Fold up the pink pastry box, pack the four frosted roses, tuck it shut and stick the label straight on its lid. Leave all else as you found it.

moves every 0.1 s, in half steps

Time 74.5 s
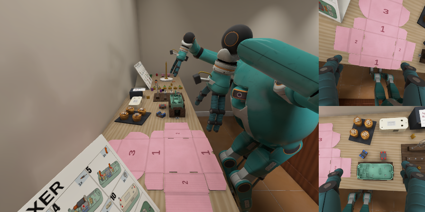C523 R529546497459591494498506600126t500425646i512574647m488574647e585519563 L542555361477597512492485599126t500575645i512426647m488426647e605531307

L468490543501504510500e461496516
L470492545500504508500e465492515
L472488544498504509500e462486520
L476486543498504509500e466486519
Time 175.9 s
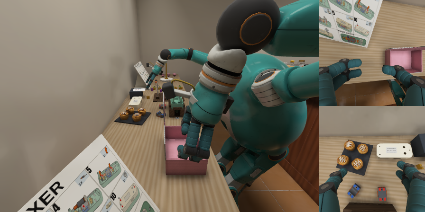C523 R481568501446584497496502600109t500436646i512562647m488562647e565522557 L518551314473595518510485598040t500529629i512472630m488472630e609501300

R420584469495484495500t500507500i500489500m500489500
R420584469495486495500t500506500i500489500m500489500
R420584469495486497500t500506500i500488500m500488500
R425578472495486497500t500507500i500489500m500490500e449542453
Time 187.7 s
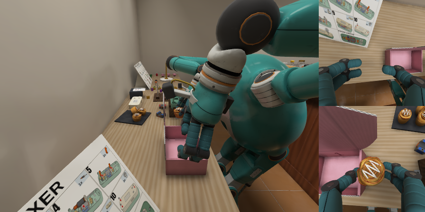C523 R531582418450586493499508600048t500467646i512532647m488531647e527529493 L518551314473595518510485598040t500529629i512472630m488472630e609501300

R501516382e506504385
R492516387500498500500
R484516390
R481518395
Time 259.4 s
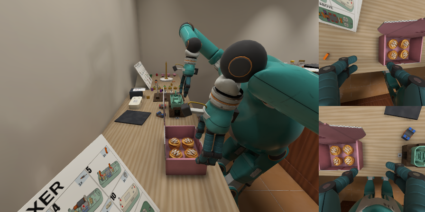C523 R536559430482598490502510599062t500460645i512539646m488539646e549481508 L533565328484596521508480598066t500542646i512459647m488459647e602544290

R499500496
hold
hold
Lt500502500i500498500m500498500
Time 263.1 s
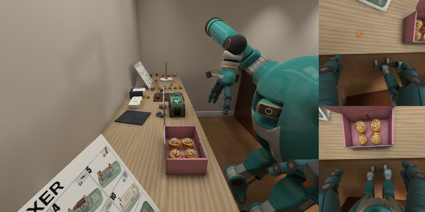C523 R566559386482598491502510599126t500425645i512574646m488574647e579481463 L563565283484596521508480598126t500575646i512426647m488426647e633544246

B482524500
B486519500
B489514500
B493509500
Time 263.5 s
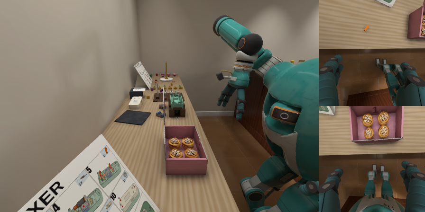C523 R573559377482598491502510600126t500425645i512574646m488574647e586481454 L570565274484596522508479598126t500575646i512426647m488426647e639544237

hold
hold
hold
R476492537482518488500t500508500i500492500m500492500 L476488529515482486500t500493500i500507500m500508500
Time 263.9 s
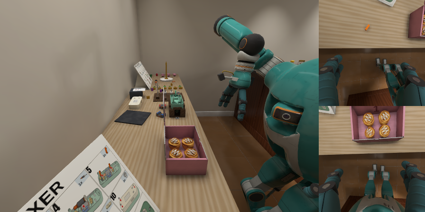C523 R573559376482598491502510599126t500425645i512574646m488574647e586481454 L570565274484596521508480598126t500575646i512426647m488426647e640544236

R458482571465536476500t500513500i500487500m500488500 L459476556532466471500t500488500i500512500m500512500
R447480592455544470500t500512500i500488500m500489500 L448470573538460463500t500489500i500511500m500511500
R447482592455544470500t500509500i500489500m500489500 L448472573538458463500t500491499i500510499m500511499
R448482588457544470500t500506500i500488500m500489500e557560611 L449472567539458465500t500493500i500511500m500511500
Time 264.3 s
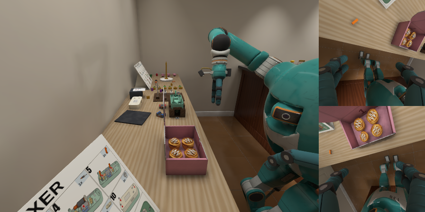C523 R563555393495594465535534587104t500439646i512560647m488560647e593494483 L560560288498590543473458587105t500562646i512439647m488440647e630523239

R449482583459544469500t500505500i500488500m500489500e560552590 L450472564539458465500t500494500i500511500m500511500
R450482585457544470500t500506500i500489500m500489500e561548575 L449474567537458466500t500494500i500512500m500512500
R448482588457544470500t500507500i500488495m500489497 L446476570537458466500t500493499i500511497m500512496
R450482587458542472500t500508500i500488491m500489493 L448476571539458467500t500493500i500512493m500512492
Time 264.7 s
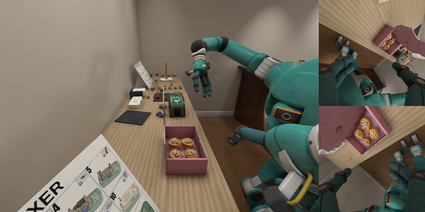C523 R552551411499578437569546556083t500446646i512545646m488546646e606505500 L550554302503575566437450559083t500554646i512454646m488455646e621500251

R451486585458542472500t500508500i500487485m500488487 L451476568541458465500t500492500i500513487m500513485
R450484581458544472500t500509497i500489488m500488487 L453474568541458465500t500491498i500512487m500511488
R449484575460544471500t500509493i500490492m500489490 L452476570539460465500t500491494i500511491m500510492
R443488552460540471500t500509490i500497497m500497495 L449482575537460468500t500491491i500503496m500503497
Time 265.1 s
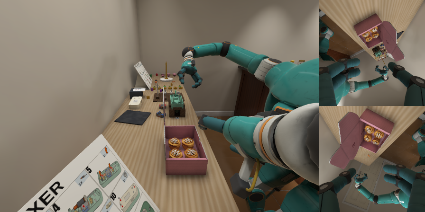C523 R541547429490556418590540516056t500457643i512529631m488530632e615512507 L539548318495553585412458521057t500544643i512470632m488470632e613497258

R438494522460538473500t500512486i500497499m500498498 L442488579535462468500t500489487i500502498m500503499
R430502483464536474500t500511490i500498500m500497500 L434496583534464471500t500489489i500503499m500503499
R422506452467536475500t500508494e454514483 L428502589530466472500t500491493
R417510426467534477500t500500503m500499500e442514474 L425508594528468474500t500498502i500501500m500501500e443526535
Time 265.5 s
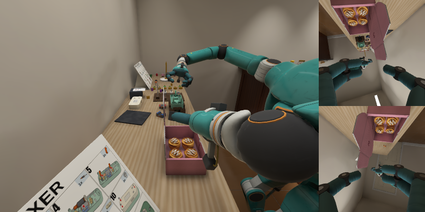C523 R525546427475535410596520481039t500470630i512526630m488527631e609516506 L524547336481534592403479487040t500530630i512473630m488473630e602498265

R422510421470532481500t500497504i500497499m500497499 L430510590527470477500t500503504i500503499m500503499e445542526
R451508446482520488500t500499499i500500501m500499500 L456508555519482485500t500501499i500501500m500500501e470532512
R484502479t500502497 Lt500499496
R501496498498502500500i500501501 Lt500497497m500499501
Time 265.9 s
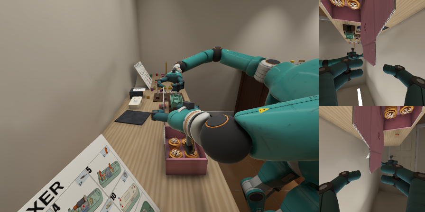C523 R514547416464525410593507465039t500470631i512526631m488526630e601518501 L514548348471525592404493472039t500531631i512474630m488474631e594504269

Rt500503499 Lt500497499
Lt500497500
hold
hold
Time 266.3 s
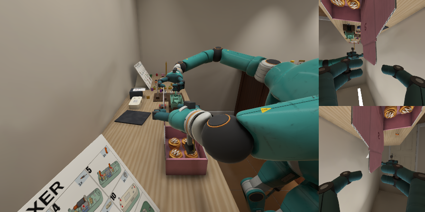C523 R514547416464525410593507465037t500472630i512526631m488526630e601519501 L514548348471525592404493472036t500528630i512474630m488474631e595504269

L502496500
R501498498
L500498498500498500500
hold
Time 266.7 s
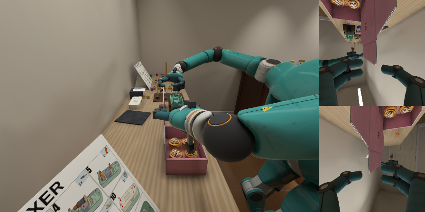C523 R514547415464525410593507465036t500472630i512526631m488526630e601518501 L514548348471525592404492472036t500527630i512474630m488474631e595504269

L500500500500500500500
hold
L500500500
L499498496
L499494490498498500500
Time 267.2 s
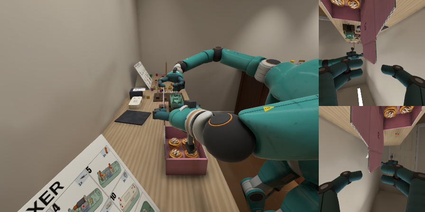C523 R514547415464525410593507465036t500472630i512526631m488526630e601518501 L514547347471525592404492472036t500527630i512474630m488474631e595504269

L497490482497496503500
L495486474495496505500
L496484468495494505500
L496478460495492503500e522480490
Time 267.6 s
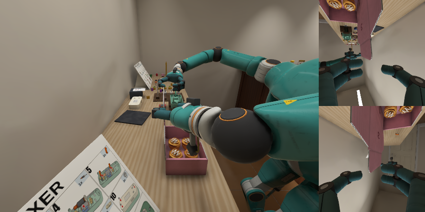C523 R514547415464525410593507465036t500472630i512526631m488526630e601518501 L513544341466527590406488468036t500527630i512474630m488474631e598502266

L496476453493492504500
L495472448493492506500
L495472439494488508500e534488479
L498470435494488508500e538486478
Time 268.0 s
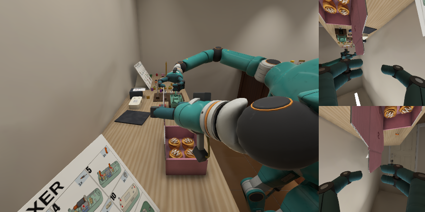C523 R514547415464525410593507465036t500472630i512526631m488526630e601519501 L512538329458530586409482462036t500527630i512474630m488474631e605498263

R500500500 L501468432495488505500e541490475
L502468427495486505500e543494473
L503474425497484505500e544500470
L506474426500484506500e544504470
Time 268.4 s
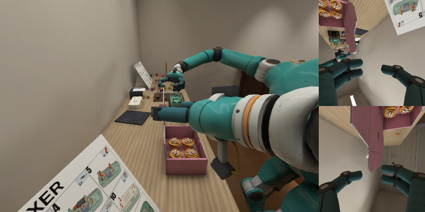C523 R514547415464525410593507465036t500472630i512526631m488526630e601518501 L513532313448530580415477453036t500527630i512474630m488474631e614497257

L508480426501486506500e542510471
L510486427503486503500e540518469
L510490433504486501500e537524468
L509498440504488501500e531528469
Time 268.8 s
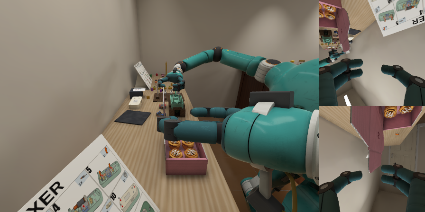C523 R514547415464525410593507465036t500472630i512526631m488526630e601519501 L514529298439527575421477444036t500527630i512474630m488474631e623501250

L509504448506490500500e528532472
L506512457508492500500e520538474
L502516468510494499500e512542476
L501520479510496498500e511542479
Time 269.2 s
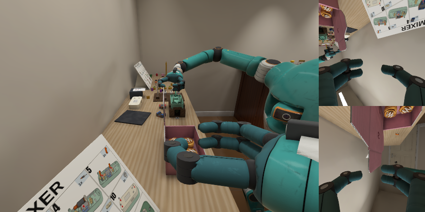C523 R514547415464525410593507465036t500472630i512526631m488526630e601519501 L516532290435522573424481438036t500527630i512474630m488474631e627509245

L500526492510498498500
L497528505510500498500e496544484
L494528516509504496500e486548487
L490526525509506496500e479546491
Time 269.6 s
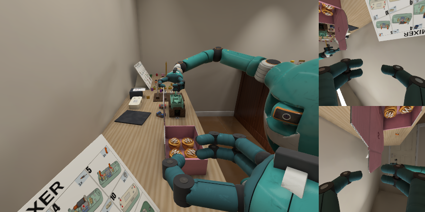C523 R514547415464525410593507465036t500472630i512526631m488526630e601519501 L515538292437518575422487438036t500527630i512474630m488474631e626519241

L489524536507506496500e474538496
L490526542507508496500e473534499
L490522548505510497500e468532502
L491518554503510497500e469522506
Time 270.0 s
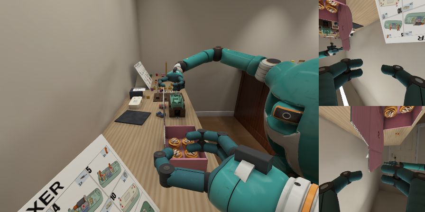C523 R514547415464524410593507465036t500472630i512526631m488526630e601518501 L512542302442516580418492443036t500527630i512474630m488474631e620526241

L492520556503510495500e467518508
L494512555501510498500e467518508
L494504551500510500500e469510508
L498512548500510498500e471512509
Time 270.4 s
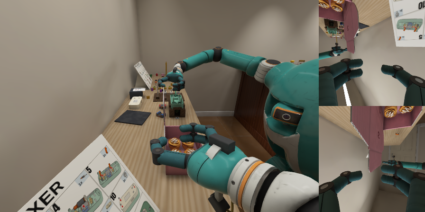C523 R514547415464525410593507465036t500472630i512526631m488526630e601519501 L511545314449516585414494449036t500527630i512474630m488474631e613530242

L497508546500510498500e472506511
L498504542500508498500
L498502533500506498500
L501512527500506498500
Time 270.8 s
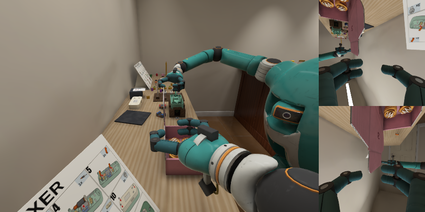C523 R514548415464525410593507465036t500472630i512526631m488526630e601518501 L511547323455517587411495455036t500527630i512474630m488474631e608531245

L501500518498504500500
L501500512
hold
hold
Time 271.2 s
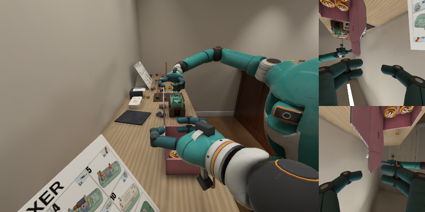C523 R514547415464525410593507465036t500472630i512526631m488526630e601518501 L511547325456518588410495456036t500527630i512474630m488474631e607532245

Re501512504 L501500504500502500500
L504502530498508500500
L506502556494512501500
L507496568494514501500
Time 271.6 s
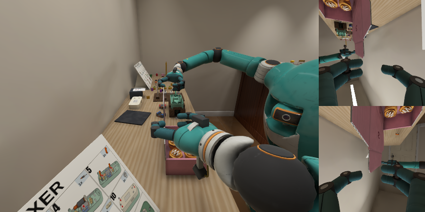C523 R514547415464525410593507465036t500472630i512526631m488526630e601519502 L512547331460519590408493461036t500527630i512474630m488474631e603533247

L507506568494514500500
L508504570494514500500
L506504564494514500500
L504502540
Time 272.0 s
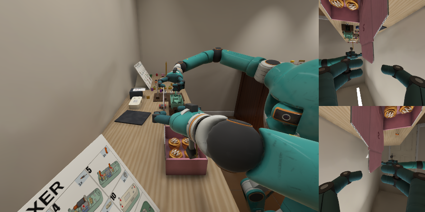C523 R514547415464525410593507465036t500472630i512526631m488526630e601519502 L514548347471524593404492472036t500527630i512474630m488474631e595534252

L502500514498502500500
hold
hold
R489506480t500504500i500495500m500496500 L491508521t500496500i500504500m500505499
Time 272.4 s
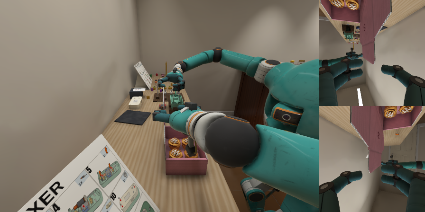C523 R514547415464525410593507465036t500472630i512526631m488526630e601520502 L514548348471524592404491472036t500527630i512474630m488474631e594534252

R479512460500498502500t500505500m500495500 L484514543i500505500
R475516453i500495500m500495500 L482516550t500496500m500505500
R478514456t500503500i500494500m500495500 L483514546t500497500i500505500m500505500
R484510461t500502500i500495500m500495500 L486512543t500497500i500505500m500505500
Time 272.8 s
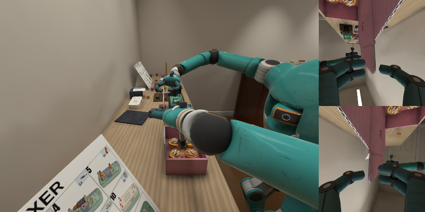C523 R509550405465524410594508466025t500477630i512519631m488520630e593522497 L510551359471524593404491472025t500522630i512480630m488480631e587537258

R485508467t500503500i500494500m500495500 L489510536t500497500i500505500m500505500
R491506480t500503499i500494499m500495500 L493506520t500497500i500505500m500505500
Rt500504499i500494499m500495500 Lt500496500i500505500m500505500
Rt500504500i500495500m500495500 Lt500496500i500505500m500505500
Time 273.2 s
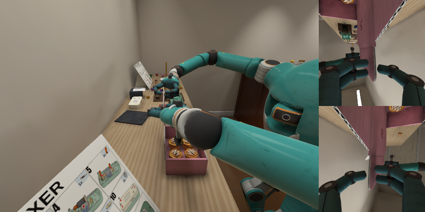C523 R508551401465524410594508466015t500481629i512512630m488514630e590523494 L509552362471524593404491472016t500519630i512486630m488486631e584537261

Rt500504500i500495500m500495500 Lt500496499i500505500m500505500
Rt500504500i500495500m500495500 Lt500496499i500505500m500505500
Rt500504500i500495500m500495500 Lt500496500i500505500m500505500
Rt500505500i500495500m500495500 Lt500496500i500505500m500505500
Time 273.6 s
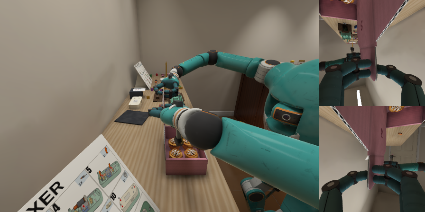C523 R508551402465524410594508466005t500486630i512508631m488508631e590523494 L509552362471524592404491472005t500514630i512492630m488492631e584537260

R500500500t500505500i500500499m500495500 Lt500501500i500505500m500505500
R504500499500498508500t500500499i500499499m500499500 L504502501500502506500t500499499i500500499m500501499
R514502498503490528500t500502498i500497498m500498499 L515502500499510527500t500496497i500502498m500502498
R522504498505482544500t500506496i500494498m500496497e507528513 L522504498499516544500t500492495i500504497m500503497
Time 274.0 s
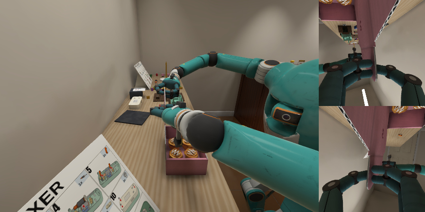C523 R510551401466521408593521470003t500487629i512507630m488506630e591525495 L511552362472521594405479477002t500513629i512493630m488495630e585540260

R525506500507480550500t500509494i500492496m500494495 L524506498498518550500t500492496i500505497m500504497
R525506500507482550500t500508495m500495497 L524510498496518550500t500491496i500508496m500505497
R522510498509482551500t500509495i500491496m500495498 L522512498493518551500t500492496
R520512499511482551500 L520516499491516552500m500505498
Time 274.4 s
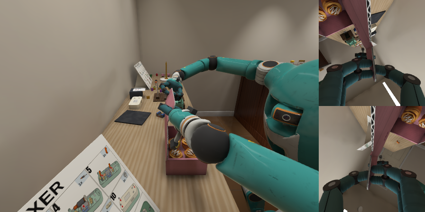C523 R515552401472515405582556485000t500488629i512507631m488504629e593532498 L517553362479515597418444491000t500511629i512493630m488496629e587549259

R520514499513484550500 L518518499491516552500
R520518499515486550500i500491495 L518520497488514551500
R518520497517486549500 L516522498486512551500
R518520497517488549500 L512524499486512551500e507514496
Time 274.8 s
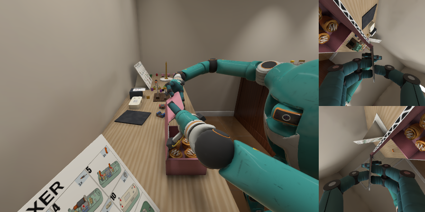C523 R519556401477517404556583501000t500488629i512505631m488503629e594536499 L521556362483516597444417504000t500511628i512494630m488496629e589555258

R516522498519490551500 L510524499484510552500t500493497i500508496m500506498
R514522498519492551500 L510524499482508552500
R510522499521494550500e508502506 L511524501482506552500
R508524498521496550500e508500506 L509526502482504550500
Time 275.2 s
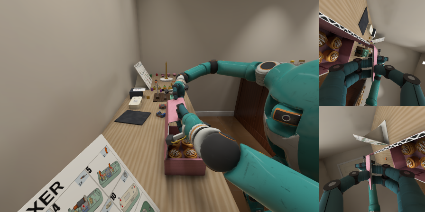C523 R522560401475521406521596516000t500488629i512505631m488504630e596538501 L524561361481521596480404518000t500511629i512495631m488496630e591557257

R506524499523498550500 L505524503482502550500
R504524499523500548500 L503524503482498550500i500507495m500507495
R503526497521502548500 L501524504480496552500
R501526498521504550500 L499524504482496552500
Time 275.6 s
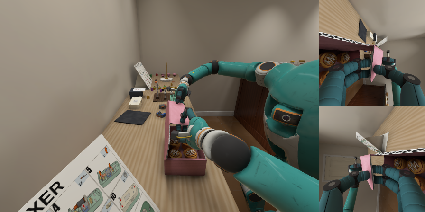C523 R523564401465525410485594531000t500488629i512505631m488505631e599540503 L524566361471525593518406530000t500511628i512494631m488494631e594558255

R500526498521506550500 L497524503482494552500
R497524497517506541500 L497522503486494543500
R500516498508502523500 L497514505491496523500
Rt500508497i500492494m500493496
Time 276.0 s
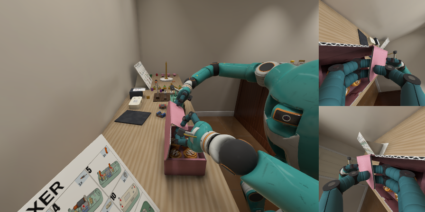C523 R523567402457523413463584540001t500488628i512505631m488506631e601543504 L524569361462523590539416538001t500511628i512494631m488494631e596559253

L497504503t500493498i500509493m500510493
hold
R499506496500500494500t500505498i500495496m500495497 L499502502501500496500t500496499i500505496m500506496
R501504498497500486500t500501500i500499500m500499500 L501500504503502487500t500499500i500501500m500501500
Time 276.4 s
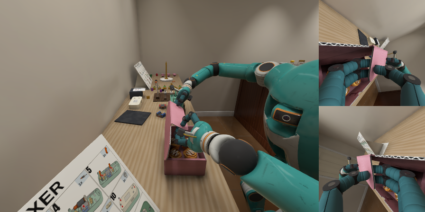C523 R523567402458523413465585540001t500488628i512506631m488506631e601543504 L524568361463523590538415537001t500512628i512494631m488493631e596559253

R501502498495498479500t500499500i500501500m500501500 L501496504505502478500t500501500i500499500m500499500
R501498498494498475500t500497500i500503500m500503500 L501494504504502476500t500503500i500497500m500498500
R502494501492498475500t500497500i500504500m500504500 L504492499506502476500t500504500i500496500m500496500
R507488513490498476500t500494500i500509500m500509500 L507486486508502475500t500507502i500491500m500491500
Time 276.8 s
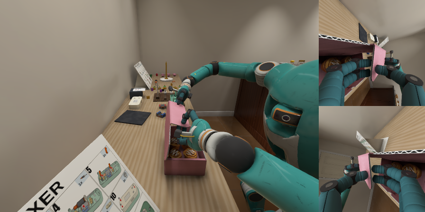C523 R524566402463525410479592534008t500483629i512508632m488509631e600541504 L525567361469525592523408533008t500516628i512491632m488491631e595558254

R510486524490498476500t500486501i500516500m500515500 L508484475508504475500t500514501i500485500m500485500
R512484530490498476500t500486501i500514499 L511482470510504475500t500515500i500487499
R513480536489496472500t500488501i500509499 L511480462512502474500t500513500i500492499
R517474551486496470500t500493500e529476515 L513476447511502470500t500506500m500497499
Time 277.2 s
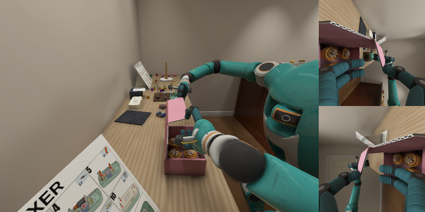C523 R527562409470524408497597526037t500468630i512522631m488522631e604539506 L527563353476523594505403525037t500531629i512478631m488477631e598558251

R516476556487498474500t500498501e531478517 L512476443510502473500t500498501
R510486532492500485500t500506499 L508484467507502486500t500493501
Rt500509499 L502498491503500495500t500493500
Rt500508499 L498498500
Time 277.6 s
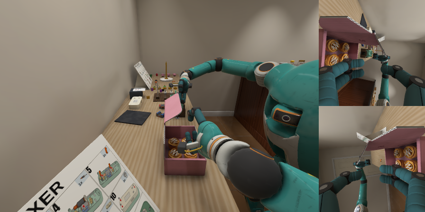C523 R529559415472522407506598521033t500473630i512523631m488523631e608536509 L529560347478522595496402522032t500526630i512477631m488477630e602556249

hold
Lt500499500
hold
R498504500 L500502502
hold
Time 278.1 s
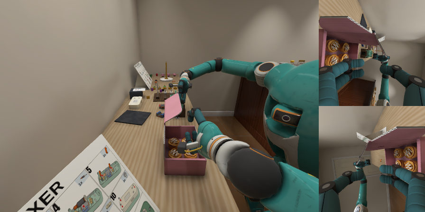C523 R528559415472522407506598521030t500476629i512523631m488523631e608536508 L529560347478522595496402522030t500524630i512477631m488477630e602556249

hold
hold
R487488514521480517500 L483488490480520520500
R472474526542460535500 L468474479463542540500
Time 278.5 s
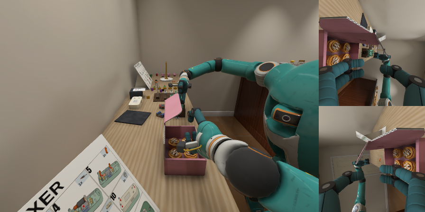C523 R528559416476526406499596527030t500476629i512523631m488523631e606536507 L528560347482526595503404527030t500524630i512477631m488477630e600555250

R462470530548454541500 L459468475457548548500
R466474527548452541500 L461470477456548546500e426450556
R470470528550452543500 L465468478456548546500e429440560
R470470526550452543500 L468470479455548549500
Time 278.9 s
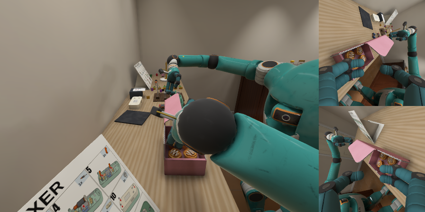C523 R521552423495554416457574551030t500476629i512523631m488523631e593529498 L519553341501553585548425546030t500524630i512477631m488477630e583545262

R472482521550454541500 L469482485454548547500
R474484513548452543500 L473484492454548547500
R480498503548452543500 L480498501454548547500
R486510493548454541500 L486508510455548549500
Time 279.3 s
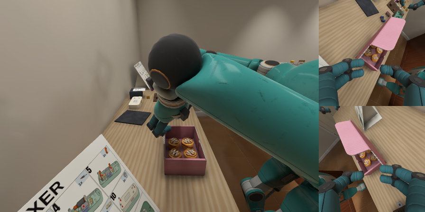C523 R515550426499580441420535549030t500476629i512523631m488523631e583522487 L513551339505580560584465540030t500524630i512477631m488477630e573534274

R492522484550454543500e487472474 L492522518457548548500
R494532475550452543500e490476478 L496532526457548548500
R497538472548452541500e491482482 L499540529455548549500
R499538471543456539500 L501538529458544546500
